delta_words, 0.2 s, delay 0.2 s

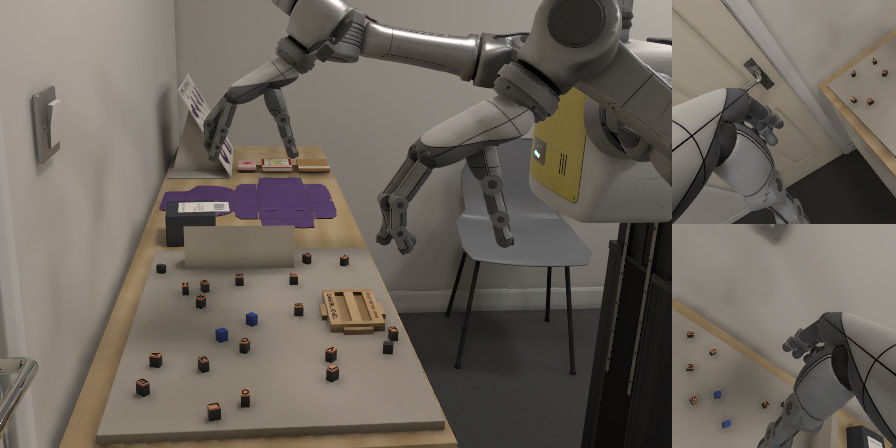R -122 256 1158, 0 100 0, -99 0 -11, 104, tips 9 -10 133, 25 112 135, 7 113 135, -11 113 131. L 118 242 734, 0 100 0, 99 0 11, 95, tips 9 10 133, 22 -113 135, 6 -90 131, -12 -97 132. Base. Camera 577, 1 31 95, 100 -3 0

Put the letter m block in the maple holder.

R right 0 L close 21t500500500i495500500m501543450r502554441 B500500500
